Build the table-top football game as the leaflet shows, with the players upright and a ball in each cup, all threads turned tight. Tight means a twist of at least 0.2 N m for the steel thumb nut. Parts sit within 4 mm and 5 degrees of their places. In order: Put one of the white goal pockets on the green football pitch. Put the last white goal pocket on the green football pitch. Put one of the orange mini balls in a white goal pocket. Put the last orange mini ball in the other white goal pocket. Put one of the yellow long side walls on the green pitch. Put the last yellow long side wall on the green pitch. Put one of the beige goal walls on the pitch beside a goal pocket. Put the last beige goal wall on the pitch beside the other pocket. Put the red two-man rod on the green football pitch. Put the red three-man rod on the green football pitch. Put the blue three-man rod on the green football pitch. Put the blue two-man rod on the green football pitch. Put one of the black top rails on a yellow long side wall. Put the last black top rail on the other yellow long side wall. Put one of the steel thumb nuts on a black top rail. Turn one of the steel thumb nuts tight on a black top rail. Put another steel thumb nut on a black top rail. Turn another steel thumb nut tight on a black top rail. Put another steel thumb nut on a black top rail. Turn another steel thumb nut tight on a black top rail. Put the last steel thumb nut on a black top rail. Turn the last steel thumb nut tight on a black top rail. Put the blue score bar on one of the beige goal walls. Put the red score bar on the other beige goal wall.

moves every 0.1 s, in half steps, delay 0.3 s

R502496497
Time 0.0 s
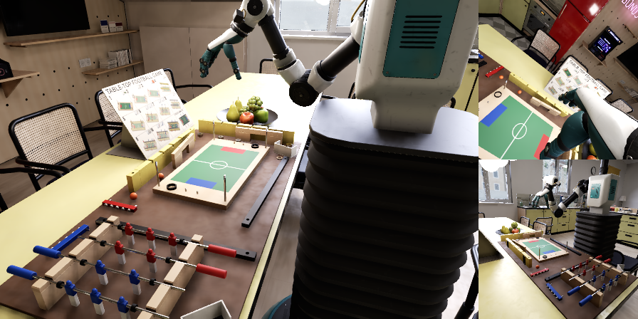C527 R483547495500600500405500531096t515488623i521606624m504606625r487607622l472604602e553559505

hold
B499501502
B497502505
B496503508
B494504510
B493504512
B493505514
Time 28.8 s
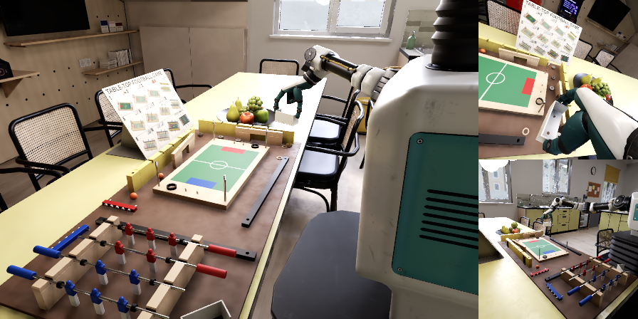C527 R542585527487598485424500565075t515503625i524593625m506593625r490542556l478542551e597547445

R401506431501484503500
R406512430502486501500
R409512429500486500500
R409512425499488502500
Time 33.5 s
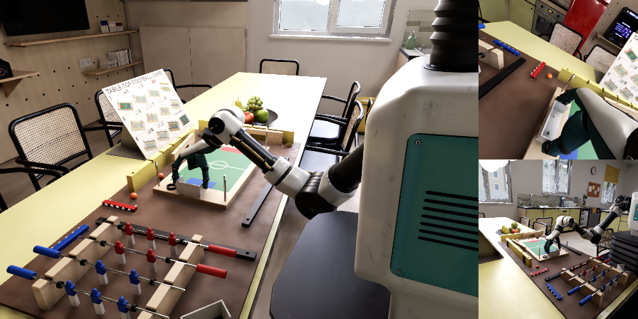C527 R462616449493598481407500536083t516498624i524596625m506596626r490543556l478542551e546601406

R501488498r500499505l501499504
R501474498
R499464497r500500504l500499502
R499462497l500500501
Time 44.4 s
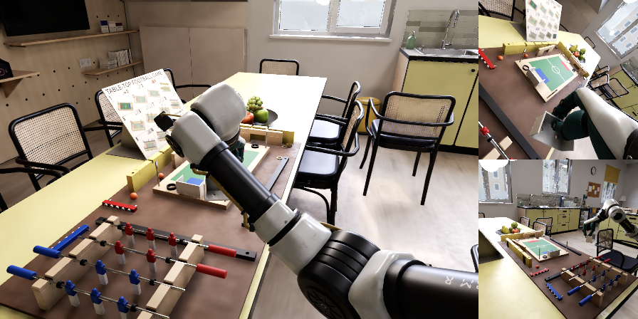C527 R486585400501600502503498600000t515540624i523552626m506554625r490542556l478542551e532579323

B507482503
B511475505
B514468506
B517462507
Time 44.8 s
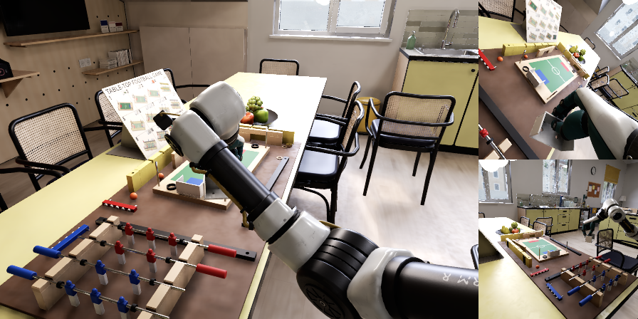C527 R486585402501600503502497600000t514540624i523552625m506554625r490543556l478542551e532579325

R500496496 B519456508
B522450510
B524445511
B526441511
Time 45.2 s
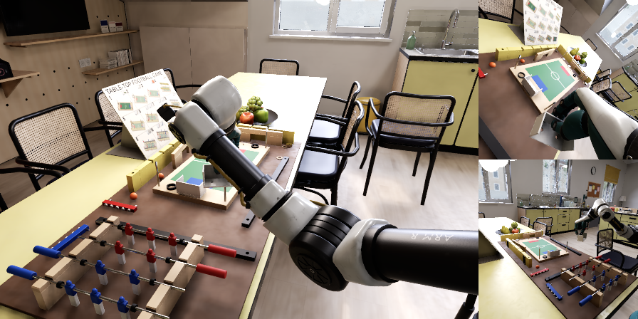C527 R483585416501600503500497600000t514540624i523552625m506554625r490543556l478542551e531579339

B526439511
B528436512
B529434513
B530431514
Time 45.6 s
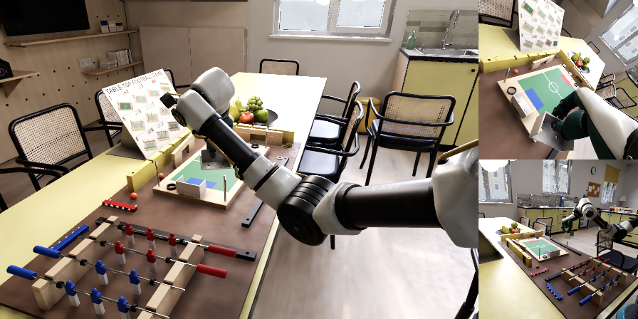C527 R479586440501600503497497600000t514540624i523552625m506554625r490543556l478542551e529579362

B530432513
B530432513
B530433513
B528436513
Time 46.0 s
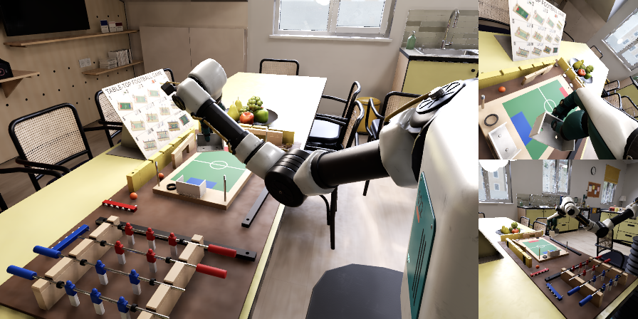C527 R473586467501600503493498600000t514540624i523552625m506554625r490543556l478542551e526579391

B527439511
B525443511
B523447510
B520453509
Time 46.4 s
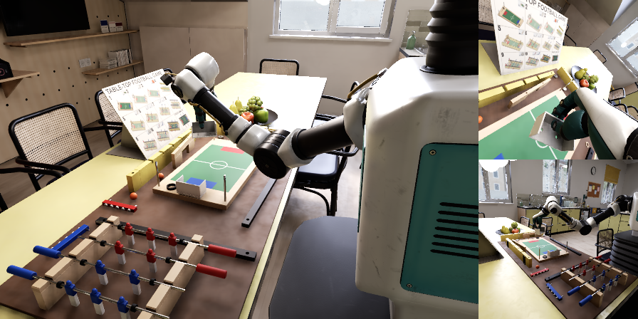C527 R466586491501600502490498599000t514540624i523552625m506554625r490543556l478542551e521580420

B518457508
B516464507
B513471506
B510478504
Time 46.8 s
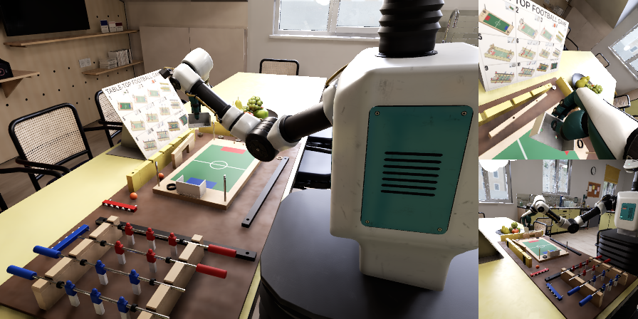C527 R460586513501600503487498599000t514540624i523552625m506554625r490543556l478542551e517580444

B506485503
B503492502
hold
hold
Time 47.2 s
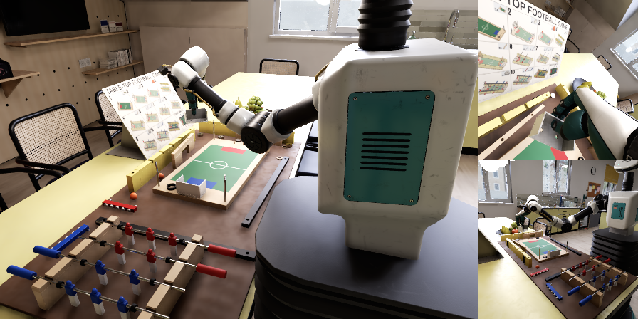C527 R456586526501600503485498599000t514540624i523552625m506554625r490543556l478542551e514580457

hold
hold
R503500502500502500500
R521506507500508500500
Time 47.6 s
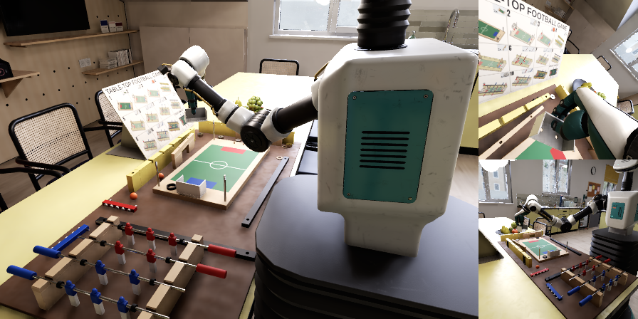C527 R455585526501600503485497599000t514540624i523552625m506554625r490543556l478542551e514580459

R543514513502516501500
R569526524502526501500
R586536531502534501500
R594540536503538499500
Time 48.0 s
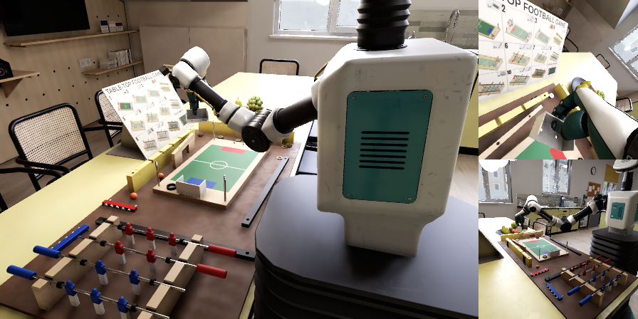C527 R457586527501600503487498599000t514540624i523552625m506554625r490543556l478542551e515580460

R596540537503540499500
R596540537503540499500
R596542537503540499500
R593546535503538499500
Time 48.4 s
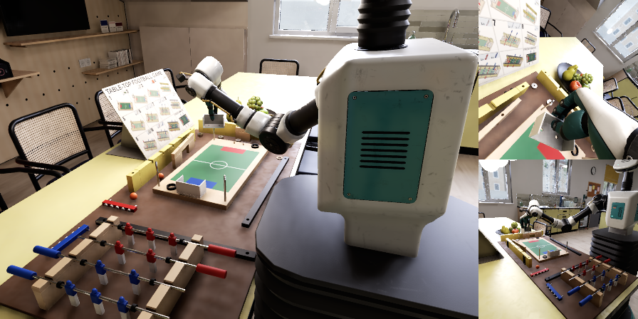C527 R475595535501600504512496599000t514540624i523552625m506554625r490543556l478542551e527584465

R582548529502532501500
R552550517502520501500
R522546505
R504530497
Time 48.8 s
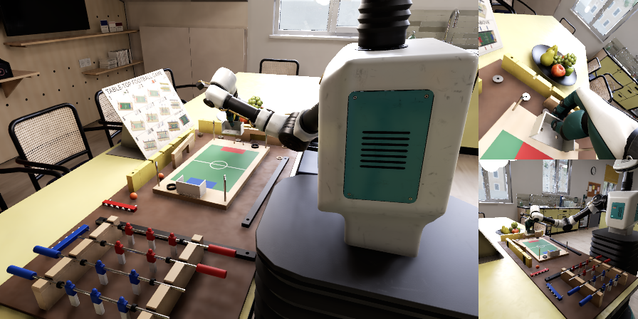C527 R494605543502600505539494592000t514540624i523552625m506554625r490543556l478542551e542584470

hold
R499496497
Rt501513496i499493498m500493496
hold
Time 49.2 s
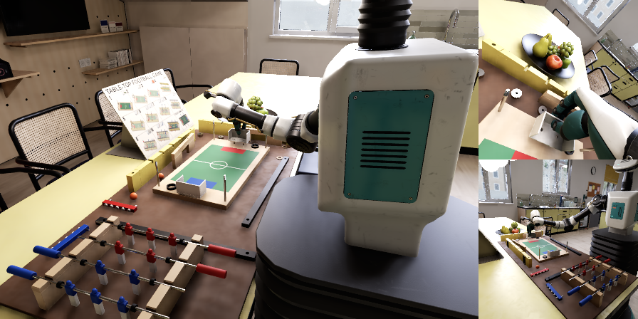C527 R498613544502600506544494590000t514540624i523552625m506554625r490543556l478542551e548586470

R501500498
R499508497
R499516497499502502500
R501516498
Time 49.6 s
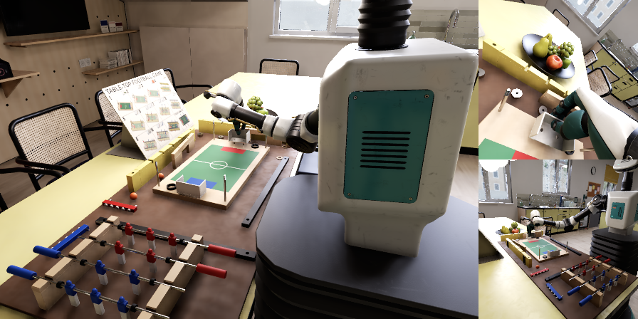C527 R498613544502600506544494590000t514539624i524552626m506553625r490543556l478542551e548586470

R502510497500500500500t502514495
R502502497
hold
R501498498
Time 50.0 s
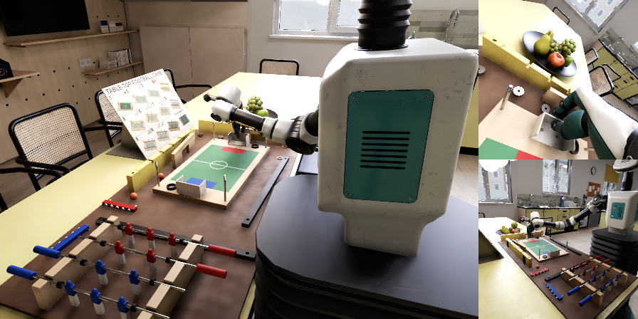C527 R498617545502600505545495589000t514539624i524551626m506553625r490543556l478542551e547587469

hold
Rt501511496i498495498m499495497
Rt500504499i499498499m500498499
Rt500499500i500501500m500501500
Rt500497500i500503500m500503500
Rt500495500i500505500m500505500
Rt501489500i500515500m500511500r500498503l500499501
Rt501492500i500511500m500508501r500499503l501498505
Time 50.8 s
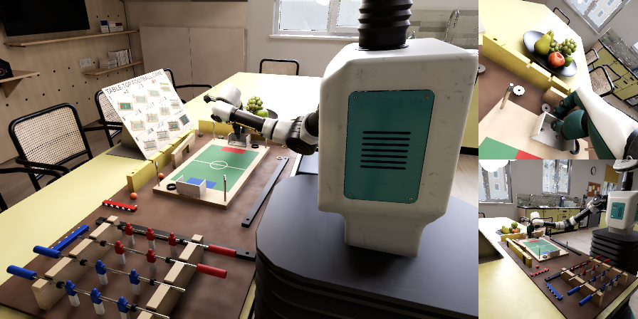C527 R498617544502600505544494589000t514538625i524552626m507554625r490543556l478542551e547587468

Rr500498507l500499504
Ri500501500m500501500r500500504l500499503
Rr500500502l500500502
R501494498r500500502
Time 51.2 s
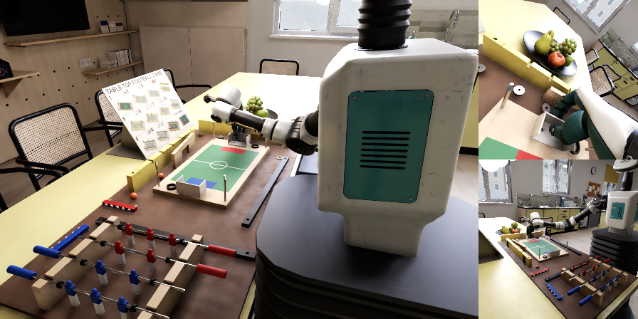C527 R498617544502600505544495590019t515529625i524564626m506564625r490542558l478540553e547587468

R501480498l501500502
R501464498t500501500r500500502
R502456497r500500502l500500502
R502458497l500500502
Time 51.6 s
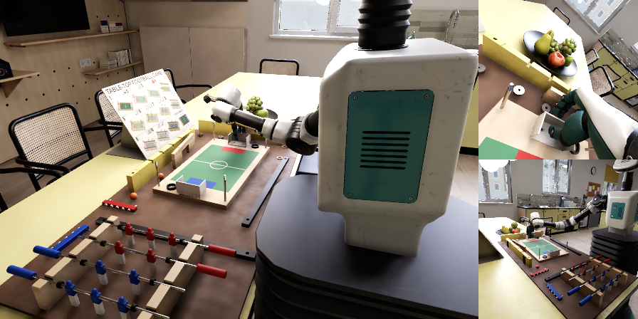C527 R498617544502600505544495590022t515528624i524565626m506565625r490541562l478540556e547587468

R502472497r500499501
Rr500499501
hold
hold
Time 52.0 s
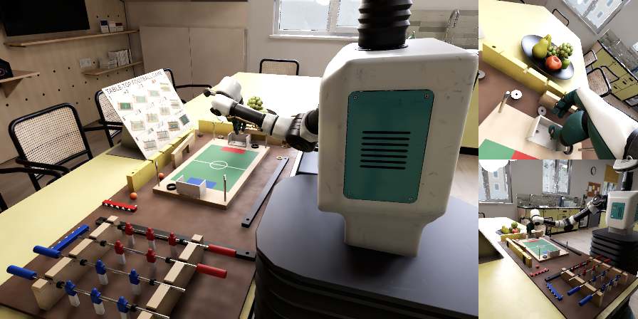C527 R498610544502600505544494589021t516529624i524565626m506565625r490541565l478540559e548585470

R485496482
R468494464500498500500t499499500m500501500
R445494442497496501500
R431492427497496501500t500498500i500501499m500501500
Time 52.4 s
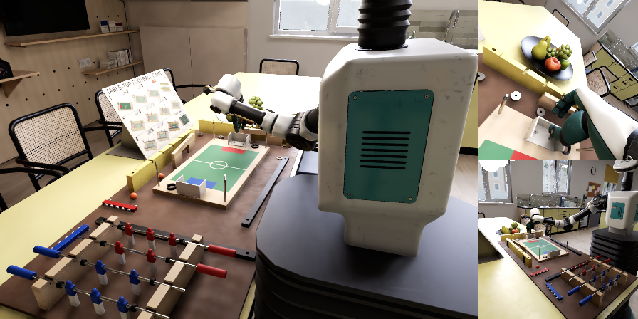C527 R498609544502600505544494589021t516529624i524565626m506565625r490540566l478540560e548584471

R421492420497496501500t500499500
R422490418500494500500t500499500i500501500m500501500
R423490421500494500500
R424492419497496501500t500499500i500501500m500501500
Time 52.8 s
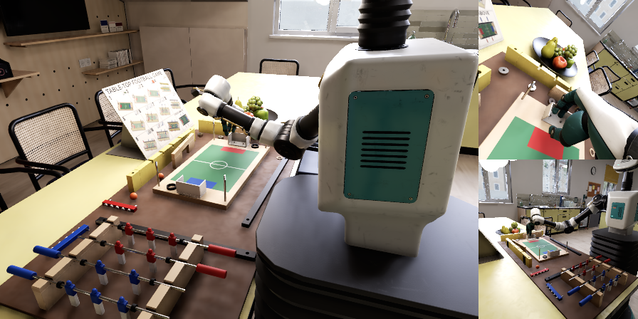C527 R486609532502600504542496590023t515528624i524566625m506566625r490540566l478540560e538589464

R421492420497496501500
R422492418497494501500t500499500i500501500m500501500
R422492418t500499500
R423492421499496502500t500499500i500501500m500501500
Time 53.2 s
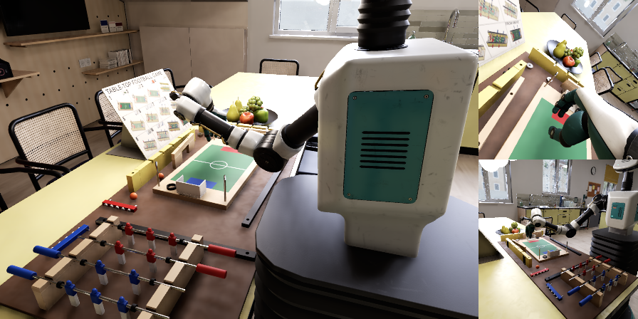C527 R470607516501600503539497592024t515527624i524567625m506567625r490540566l478540560e523592452

R423492421499494502500t500499500
R422492418497494501500t500499500i500501500m500501500
R422492418497496501500
R425498422499496502500t500499500i500501500m500501500
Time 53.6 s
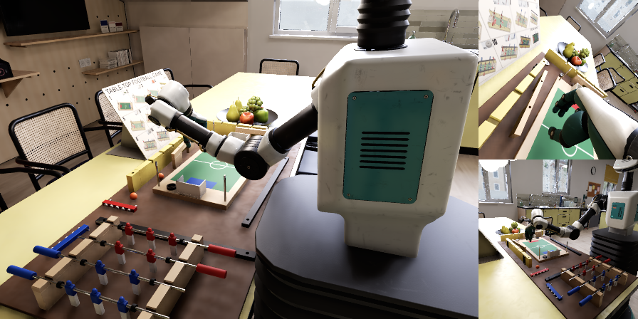C527 R456607502501600502537498593026t515526624i524568625m506568625r490540566l478540560e509591439

R431520430499496502500
R443544441497496501500
R466556463
R486550483
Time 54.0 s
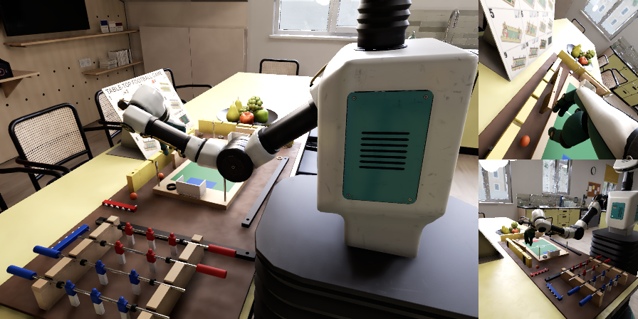C527 R438606484501600501533499594028t515525624i524569625m507569625r490540566l478540560e497586426

R498530495
hold
hold
hold
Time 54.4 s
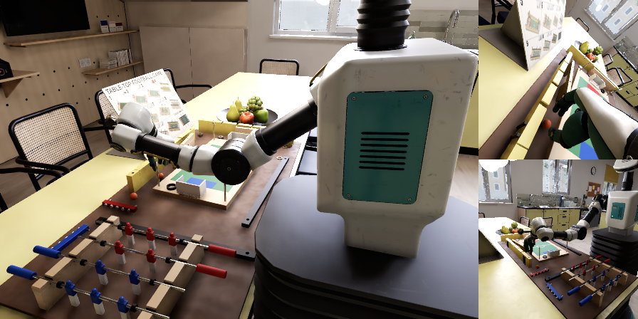C527 R431617478501600500532500595029t515525624i524569625m507569625r490540566l478540560e495584421

R502514497
R504532497502498501500
R504540497
R501534498
R501520498
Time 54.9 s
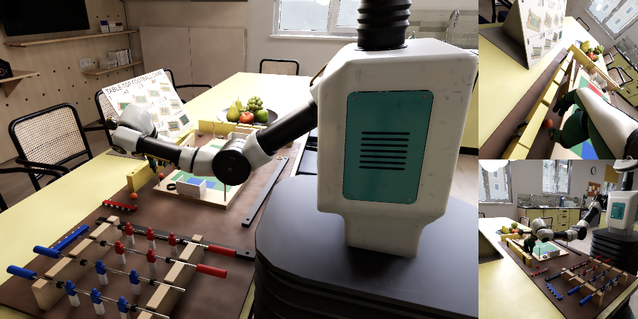C527 R431618478500600500532500595029t515525624i524569625m507569625r490540566l478540560e495585420

hold
hold
Rt500505500i500495500m500495500
hold
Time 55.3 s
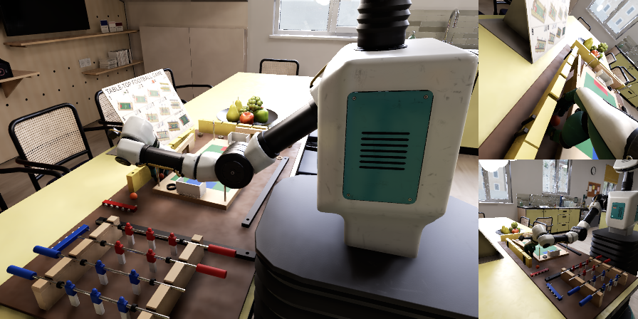C527 R431626477500600500531500595029t515525624i524569625m507569625r490540566l478540560e497587420

Rt500505500i500495500m500495500
Rt500504500i500495500m500495500
Rt500504500i500495500m500495500
Rt501500500i500495500m500499500
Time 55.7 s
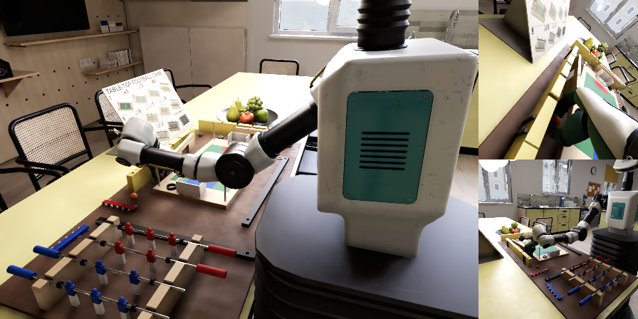C527 R431626478500600500531500595020t515529624i524565625m507565625r490540566l478540560e497587420

Rt501504499i499499500m500499499
Rt501509497i499498499m500497498r500500498l501500498
R501494498t501512496i499497498m499496498r500500497
R501484498t500508498m500497499r500500497l501500497
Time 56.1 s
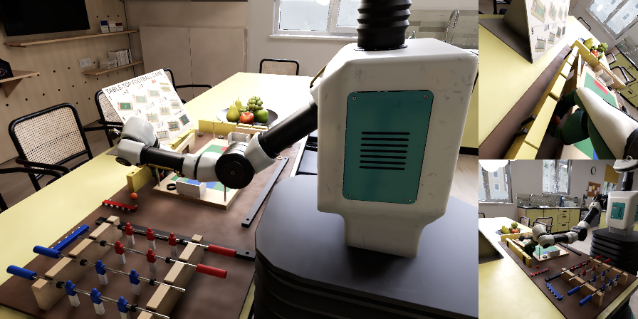C527 R431626478500600500531500595017t515529625i524561626m507562626r490540566l478540560e497587420

R501472498t500508498i499495498m500495498r500500497
R501466498r500500497l501500498
R502466497i499495499r500500497l501500498
R502478497t501509498r500500497l500500498
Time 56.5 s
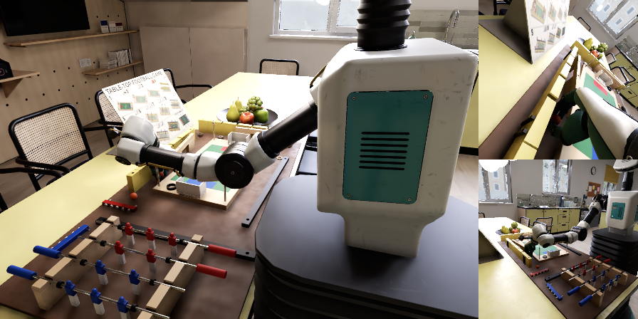C527 R431625478500600500531500595015t515532624i524562625m506562625r490540563l479540557e497587420

Rl500500498
Rt501510498r500501497l500500498
Rl500501498
Rl500501498
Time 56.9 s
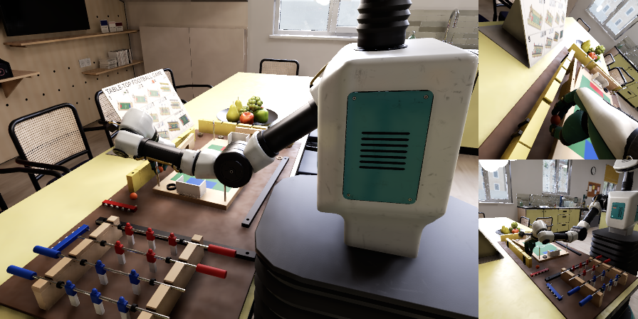C527 R431620477500600500531500595015t515531624i524562625m507562625r490540560l479540555e496586420

R501482498t501510497r500501499
R501458498l500501499
R501428498t501511497r500501499
R501402498i499494499r499501499
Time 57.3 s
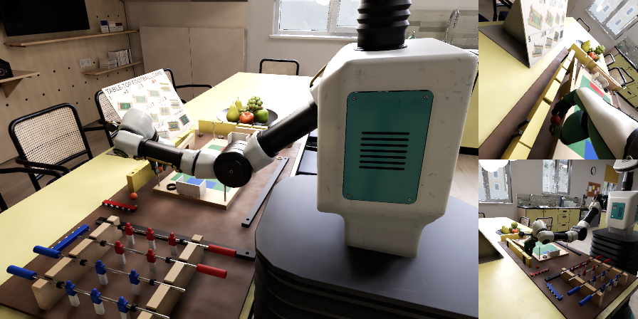C527 R431620477500600500531500595015t515532625i524562625m507562625r490541557l478541552e496586420

R507396504495496497500i499494498r499501499
R516410516489486491500r499502499
R531456531477474483500
R544512545469464478500
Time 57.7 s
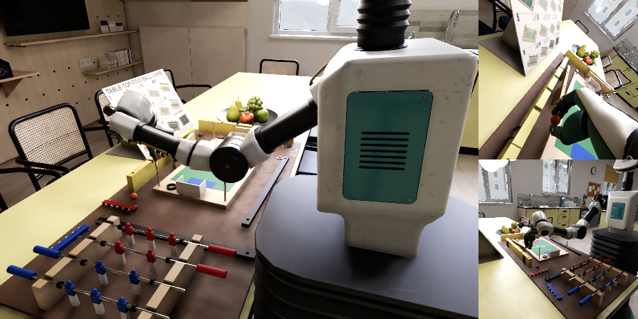C527 R431605478500600500531500595015t515532624i524562626m507562625r490542556l478541551e493583421

R555552553462456474500
R561562554460450478500
R564554554460448482500
R568546551462448486500
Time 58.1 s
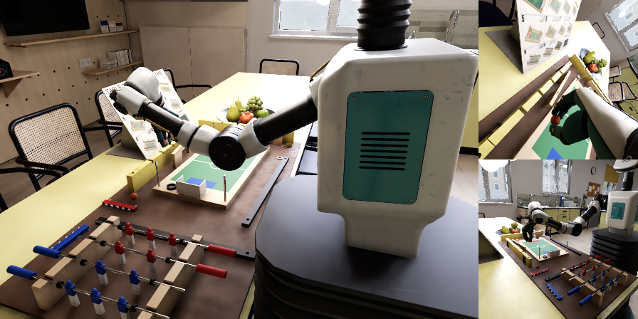C527 R438600484514598484512514598015t515532624i524562625m507562625r489543556l478542551e493579429

R572538551461446488500
R573532550461444492500
R574524548463444498500
R577518547465444501500
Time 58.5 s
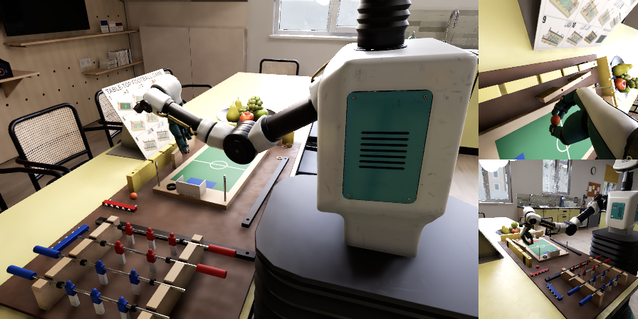C527 R452612495535587467481542589015t515532624i524562625m507562625r489543556l478542551e502582443

R580510546467442507500
R578502545467442509500
R579494544469442515500
R575490542470442518500
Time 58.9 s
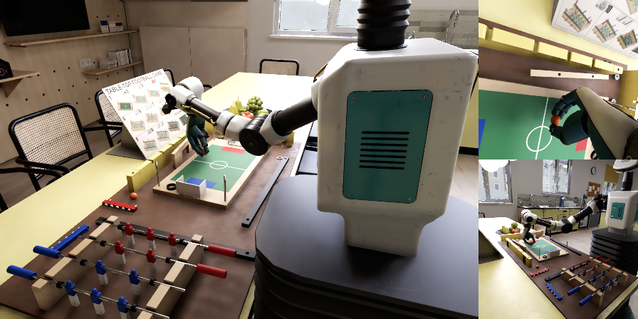C527 R468617505552577462452563561015t515532624i524562625m507562625r489543556l478542551e513581457

R574484539475442520500
R573478538478442524500t500512497
R571470537477442529500
R566464534480442532500
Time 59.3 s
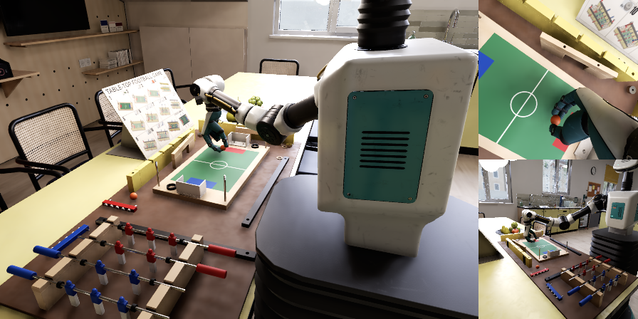C527 R484616515559575469428566521015t515532624i524562625m507562625r489543556l478542551e526578468

R560462528485446531500
R551462524488452530500
R539468517491464525500
R525476509495476518500
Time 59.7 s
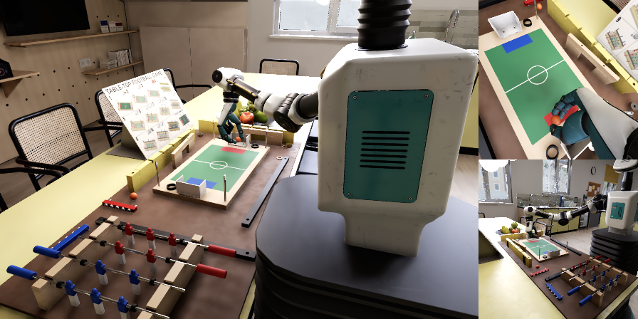C527 R498611524553583481416550480015t514532625i524562625m507562625r489543556l478542551e539572478

R520478504496478516500
R527468508496472520500
R536454513497462530500
R541442513498454537500
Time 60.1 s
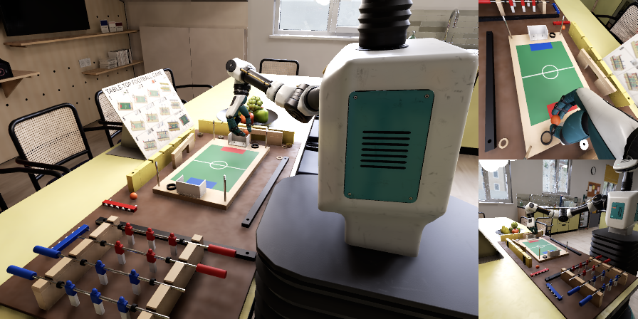C527 R504606528543589488417535457015t514532625i524562625m507562625r489543556l478542551e547566482

R539434512499450543500
R536432509500450546500
R528464507501458539500
R520524502501472528500
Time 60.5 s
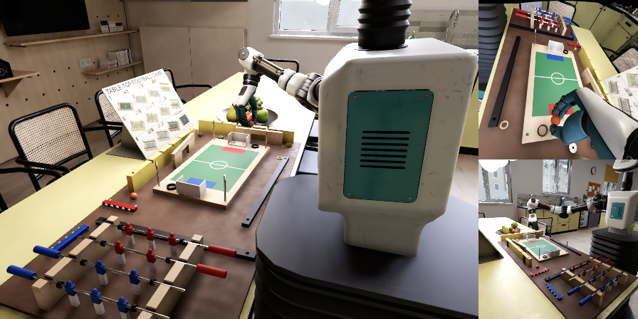C527 R510597531525597496427516434015t514532625i524562625m507562625r489543556l478542551e556559486

R510578499499484513500
R505604496500494504500
R501600494
R501578494t502512496
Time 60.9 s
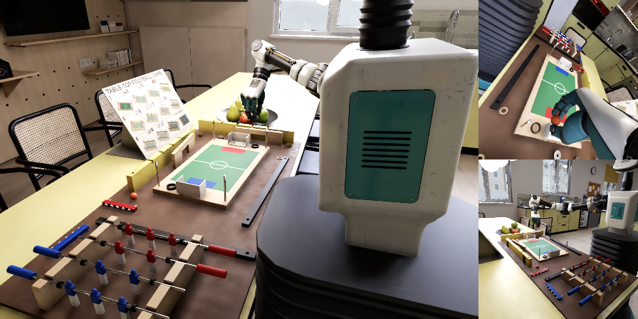C527 R514596533501600500444501417015t514532625i524562625m507562625r489543556l478542551e564551488

R501546494502500501500
R501518494
hold
hold
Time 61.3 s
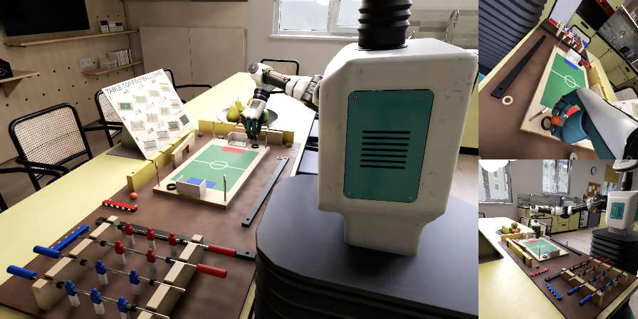C527 R514615533500600499445500416015t514532624i524562625m507562625r489543556l478542551e560560485

hold
hold
R503494495
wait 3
R503502495
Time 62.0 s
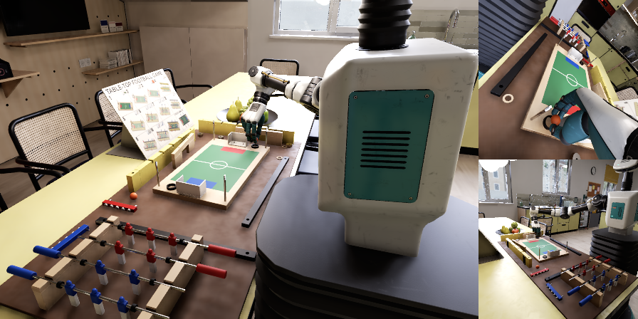C527 R514616533500600500445500416015t515532624i524562625m507562625r489543556l478542551e560561485

R503510495
R503516495
R501514494
R503506495
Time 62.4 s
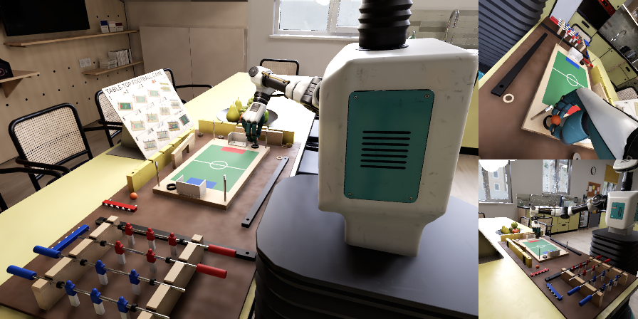C527 R514616533500600500445500416015t515532624i524562625m507562625r489543556l478542551e560561485

R503500495
hold
hold
Rt501506498i499497499m500497499
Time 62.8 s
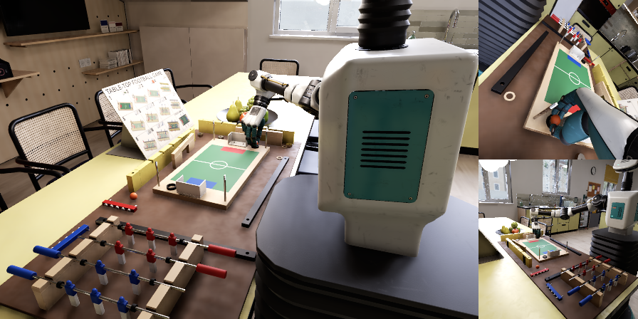C527 R514620533500600500445500416015t515532624i524562625m507562625r489543556l478542551e559563484

Rt500501500i500499500m500499500
Rt500498500i500502500m500502500
Rt500496500i500504500m500505500
Rt500494500i500507500m500508500r500499502l500499502
Rm500506500r501496504l500500503
